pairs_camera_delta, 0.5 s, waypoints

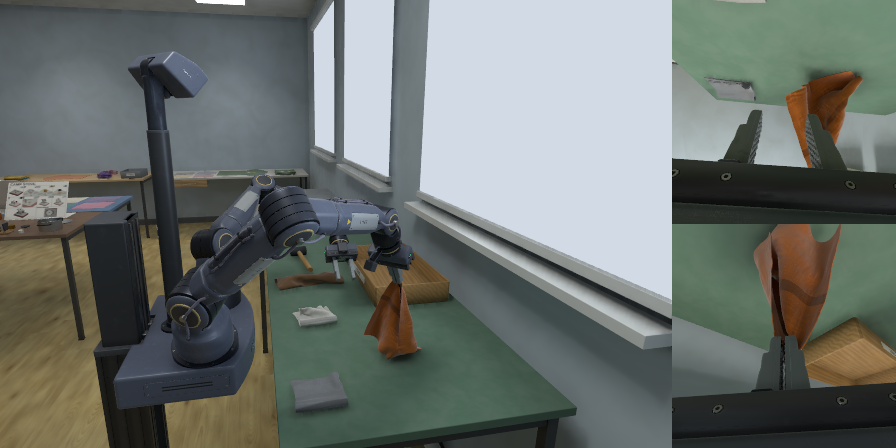R 171 151 1131, 28 73 63, -84 -14 53, 2. L 33 180 1390, 15 79 -59, 98 -4 20, 41. Base. Camera 688, 0 -97 -25

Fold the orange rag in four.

R: position x=-20 y=-53 z=-34 rotation rx=+3.4 ry=-17.4 rz=-6.0 grip=-2 | L: position x=+0 y=+0 z=+0 | base forward=+0 left=-1 turn_left=+0.0
